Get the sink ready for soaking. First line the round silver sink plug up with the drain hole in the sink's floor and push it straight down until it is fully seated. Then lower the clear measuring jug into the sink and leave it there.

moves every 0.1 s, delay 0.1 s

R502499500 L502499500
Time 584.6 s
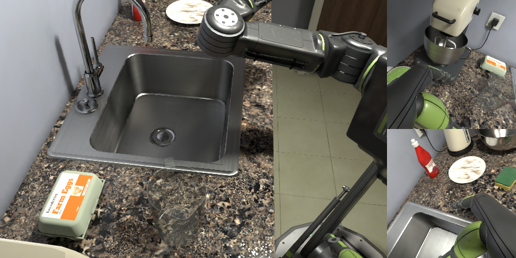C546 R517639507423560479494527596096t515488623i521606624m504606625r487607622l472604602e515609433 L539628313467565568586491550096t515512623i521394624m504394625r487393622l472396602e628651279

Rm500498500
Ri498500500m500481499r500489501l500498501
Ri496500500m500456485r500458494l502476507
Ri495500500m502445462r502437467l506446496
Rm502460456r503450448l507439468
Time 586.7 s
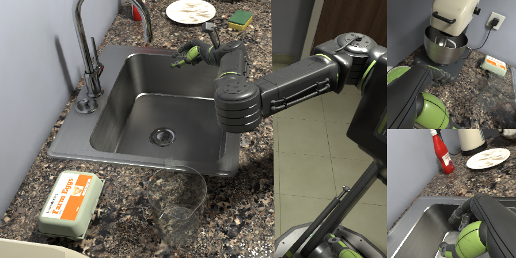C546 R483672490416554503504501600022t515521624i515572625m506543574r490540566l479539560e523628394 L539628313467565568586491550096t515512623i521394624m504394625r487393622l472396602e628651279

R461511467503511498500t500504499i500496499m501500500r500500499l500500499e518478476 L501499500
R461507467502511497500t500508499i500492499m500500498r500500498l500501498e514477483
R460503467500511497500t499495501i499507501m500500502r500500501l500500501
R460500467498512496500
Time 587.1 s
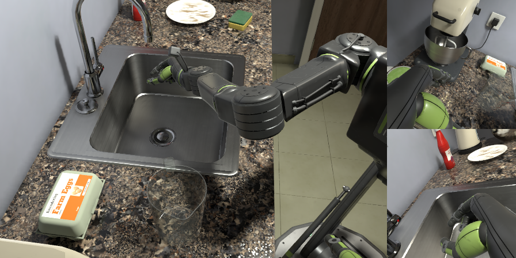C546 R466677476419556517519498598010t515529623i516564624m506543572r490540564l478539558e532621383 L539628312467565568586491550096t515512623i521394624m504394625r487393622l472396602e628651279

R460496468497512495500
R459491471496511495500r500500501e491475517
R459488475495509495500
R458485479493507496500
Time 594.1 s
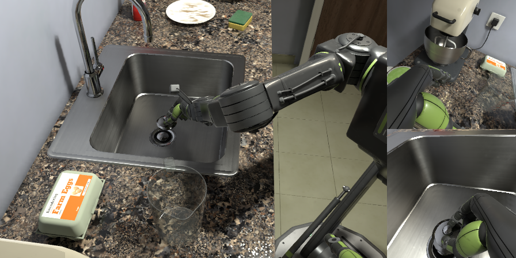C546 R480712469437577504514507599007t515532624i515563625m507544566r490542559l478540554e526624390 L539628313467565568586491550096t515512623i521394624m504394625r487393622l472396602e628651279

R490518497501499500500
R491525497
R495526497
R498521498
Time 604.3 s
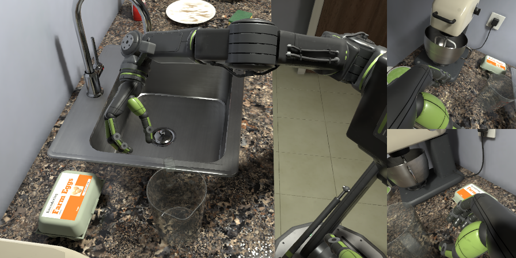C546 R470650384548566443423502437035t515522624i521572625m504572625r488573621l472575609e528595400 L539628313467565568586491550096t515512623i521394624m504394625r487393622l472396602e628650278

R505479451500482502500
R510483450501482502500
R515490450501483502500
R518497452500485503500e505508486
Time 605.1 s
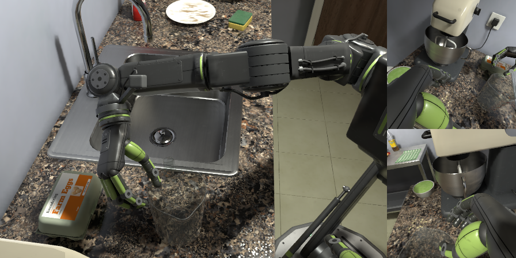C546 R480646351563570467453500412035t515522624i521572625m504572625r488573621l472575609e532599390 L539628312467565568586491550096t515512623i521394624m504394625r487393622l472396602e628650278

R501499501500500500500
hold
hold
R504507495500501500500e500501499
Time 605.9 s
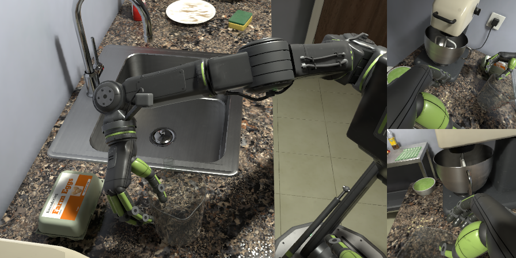C546 R483655347563570466453500412035t515522624i521572625m504572625r488573621l472575609e533599389 L539628312467565568586491550096t515512623i521394624m504394625r487393622l472396602e628650278

R508518497t500505500i500495500m500495500r500495500l500496500e499502500
R504510499e499503500
R502504500t500505500i500495500m500495500r500495500l500496500e499504499
Rt500505500i500495500m500495500r500495500l500495500
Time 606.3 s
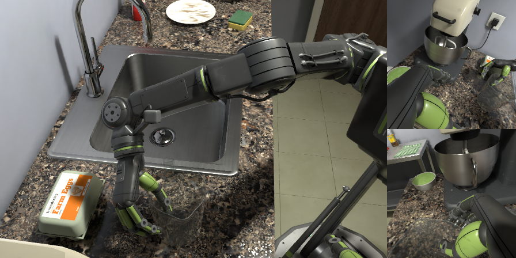C546 R485661346563570466452500412026t515526624i521567625m504567625r488569622l472571609e533599389 L539628312467565568586491550096t515512623i521394624m504394625r487393622l472396602e628650278

R501500501t500504500i500495500m500495500r500495500l500495500
R501500501t500504500i500495500m500495500r500495500l500495500
R501500501t500504500i500495500m500495500r500495500l500494500
Rt500504500i500495500m500495500r500495500l500494500
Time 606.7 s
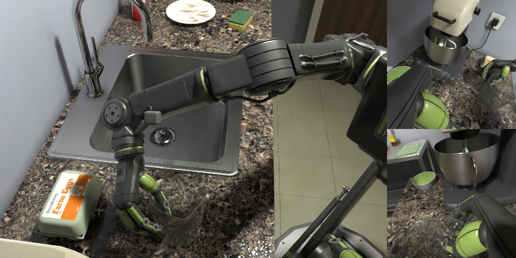C546 R485661346563570466453500412014t515531624i521561625m504560625r488562622l472564610e533600389 L539628312467565568586491550096t515512623i521394624m504394625r487393622l472396602e628650278

Rt500505500i500495500m500495500r500495500l500494500
Rt500505500i500495500m500495500r500495500l500494500
Rt499505500i500495500m500495500r500495500l501494500
Rt499505500i500494500m500495500r500495500l501494500
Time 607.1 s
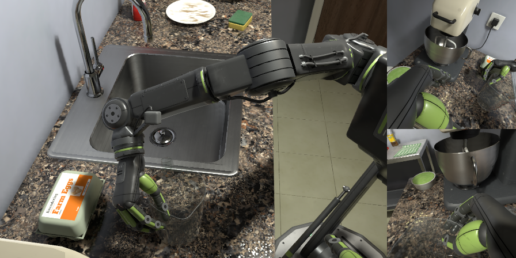C546 R485661346563570466452500412003t515536625i521555626m504554626r488555622l472557610e532600389 L539628312467565568586491550096t515512623i521394624m504394625r487393622l472396602e628650278

Rt500503499i500498499m500499499r500493500l500494500
Rt501511496i500495497m500498498
Rt502521491i499491495m500495497
Rt503525488i499488494m500493496r500496498
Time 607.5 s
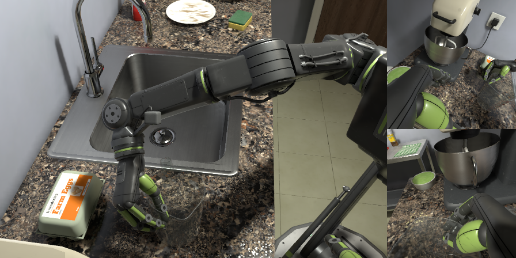C546 R485662346563570466453500412000t515540624i521553625m504553625r488550622l472551610e532600389 L539628312467565568586491550096t515512623i521394624m504394625r487393622l472396602e628650278

Rt502519491i499489495m500494497
R501497500t502517493i499489496m501494497
R501487500t503520492i499488495m501493497e501493504
R500477502t503523490i499486494r501496498
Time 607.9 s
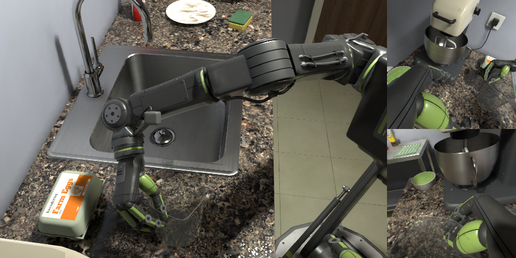C546 R485660346563570466453500412000t515540624i521552625m504553625r487549622l472551610e533598390 L539628312467565568586491550096t515512623i521394624m504394625r487393622l472396602e628650278

R490475511500501501500t504527488i499486494m501492497e496497507
R479481522500502501500m501492496e489510510
R472492533500504500500
R471501541500507499500
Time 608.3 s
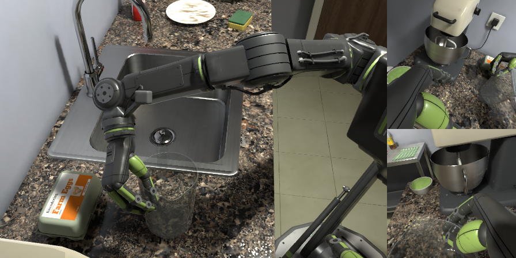C546 R477653354561571464450499413000t516540624i523552625m505553625r487549622l472551610e529599394 L539628312467565568586491550096t515512623i521394624m504394625r487393622l472396602e628650278

R475504548500510499500
R483502552500512500500
R493498554500514500500e498485518
R502496554500516500500
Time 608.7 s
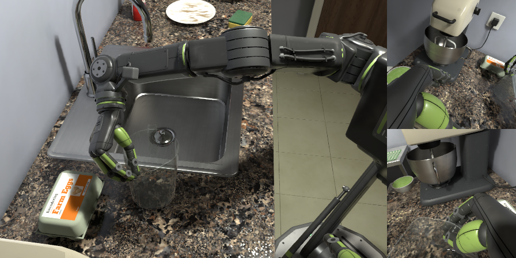C546 R468654375554570454435500424000t515540624i523552625m505553625r487549622l472551610e525598403 L539628313467565568586491550096t515512623i521394624m504394625r487393622l472396602e628650278

R511494553500518500500
R518494552501518500500r502495497e512470511
R524495550501518500500e513471512
R527498549500517500500e511477510
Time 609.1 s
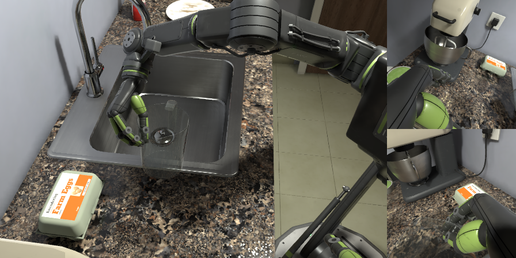C546 R473653397540570441417499444000t516540624i523552625m505553625r488549621l472551610e529585408 L539628312467565568586491550096t515512623i521394624m504394625r487393622l472396602e628650278

R528503547500516500500r500496498e507484510
R527509546501515500500e502490513
R522520543501512499500e492505512
R516529539500509499500e483517515
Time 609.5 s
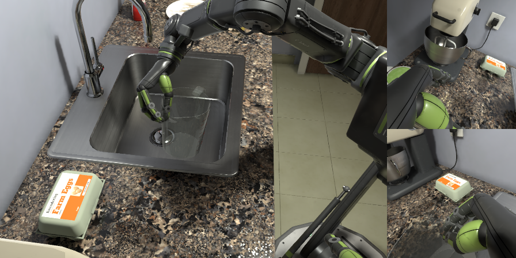C546 R483657416525570434407499464000t516540624i523552625m505553625r487549621l472551610e530581413 L539628313467565568586491550096t515512623i521394624m504394625r487393622l472396602e628650278

R508539533500505499500e478526520
R502545527501503500500e477531523
R498549520501500500500e478535522
R496549514
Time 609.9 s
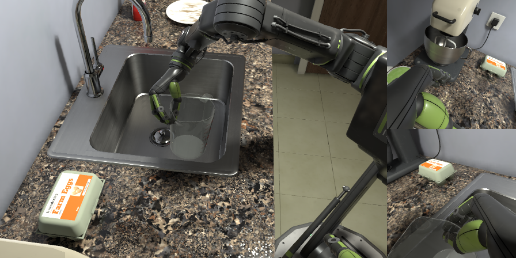C546 R484676428522570432405500469000t516540624i523552625m505553625r487549621l472551610e520594423 L539628313467565568586491550096t515512623i521394624m504394625r487393622l472396602e628650278

R496549508
R498547504
R500540501
R501532500501500500500i497486493r501495498
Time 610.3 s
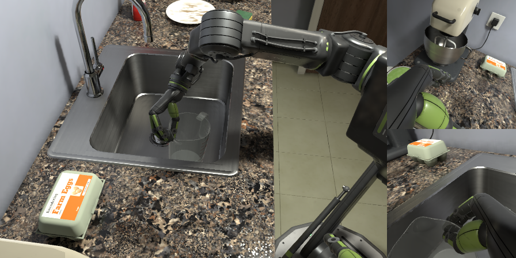C546 R483695430522570432405500468000t516540624i523552625m505553625r487549621l472551610e515607428 L539628313467565568586491550096t515512623i521394624m504394625r487393622l472396602e628650278

R501523500
R501515500500500500500e498512506
R502507500
hold
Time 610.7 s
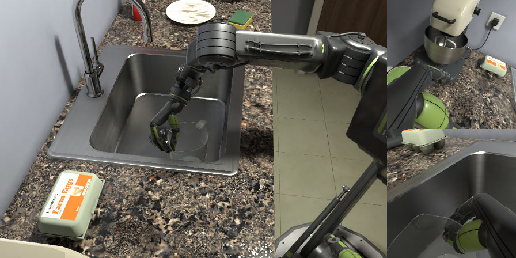C546 R482704430522570432405499468000t516541624i520553625m505552625r487547621l472551610e514615431 L539628312467565568586491550096t515512623i521394624m504394625r487393622l472396602e628650278

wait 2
Rt502519492i500488495m500494497
Rt501507498i500496499m500498499r500499500
R502500501t500499500i500501500m500501500r500501500l500501500
R502499500t500497500i499503500m500503500r500504500l500504500
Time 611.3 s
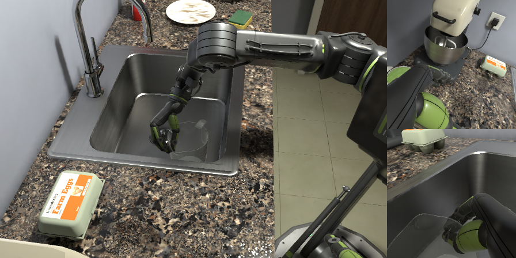C546 R482704430522571433405499468000t516540624i521554625m505553625r487547621l472551610e514615431 L539628312467565568586491550096t515512623i521394624m504394625r487393622l472396602e628650278

Rt500495500i500506500m500505500r500502499l500505500
R501496501t499483500i499514500m500516500r499524501l500523500
R500487505t499480500i500515500m500513500r500519501l500520500
R499477509t499481499m500512500
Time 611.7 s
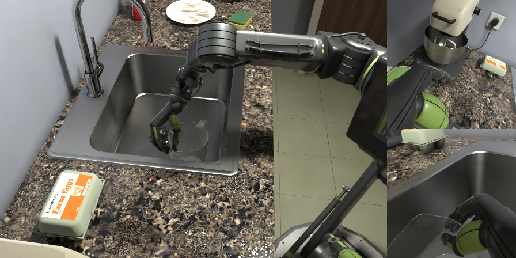C546 R482703431522571433405500468020t516529624i520564625m505564625r486562622l471565610e514614431 L539628313467565568586491550096t515512623i521394624m504394625r487393622l472396602e628650278

R497465513t499494500i501505500m499506500r501506500l501505499
R498456516500500499500i501504500m499506500r500506500l501504499
R504450516t500491500i501515500m500515500r500512500l500515500e508469502
R511447512t500487500i500517500m500516500r500518500l500515500e510467499
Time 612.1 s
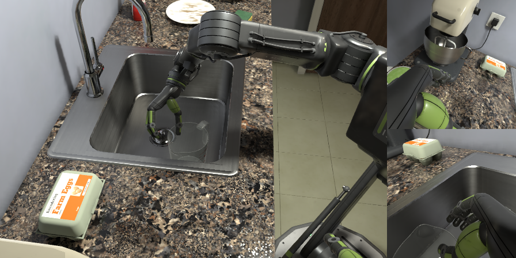C546 R481688437523571433405501469041t515518624i521573625m504574625r487573622l473576609e516603431 L539628313467565568586491550096t515512623i521394624m504394625r487393622l472396602e628650278

R518448508m500513500r500513500e512467495
R522452506r500508500l501504499e513469493
R522459504499500500500l500502499
R518468503
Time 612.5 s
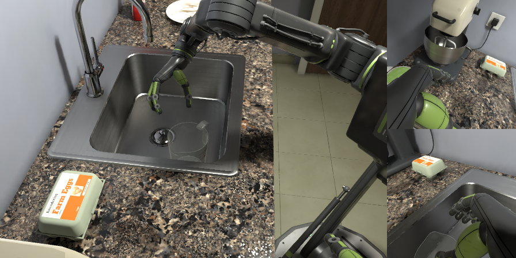C546 R488667441522571433405500469069t515505624i521589625m504589625r487589622l473590609e522590428 L539628313467565568586491550096t515512623i521394624m504394625r487393622l472396602e628650278

R511482502
hold
R501498500
hold
